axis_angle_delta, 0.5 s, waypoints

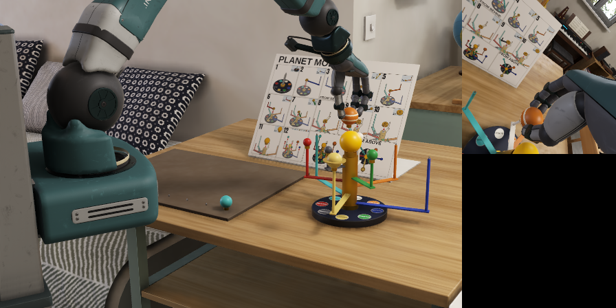R 656 165 1035, -1 0 -100, 97 24 -1, 28, tips 15 23 124, 24 66 125, 6 67 125. Base. Camera -169 -1032 1372, 40 87 -29, 91 -42 -3

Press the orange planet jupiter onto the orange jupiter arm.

position: 8.0 -4.8 -1.9; rotation: -0.04 -0.07 -1.00 5.3; gripper: 1.3; thumb: 0.1 0.9 -0.2; index: 0.0 -0.3 -0.1; middle: 0.0 -0.6 -0.2
base: 0.0 0.0 0.0
